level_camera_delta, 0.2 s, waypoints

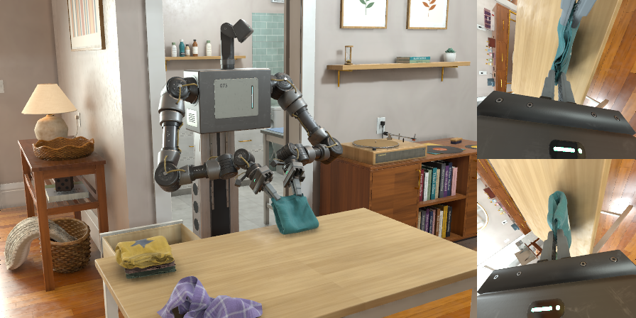R 134 536 1815, 57 62 -54, -30 76 57, 5. L 221 536 1862, 12 62 -78, -30 77 56, 9. Base. Camera 1445, 0 21 98, 100 1 0

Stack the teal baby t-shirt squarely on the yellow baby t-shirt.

R500500500500500500497 L499500500500500500499 B500500500
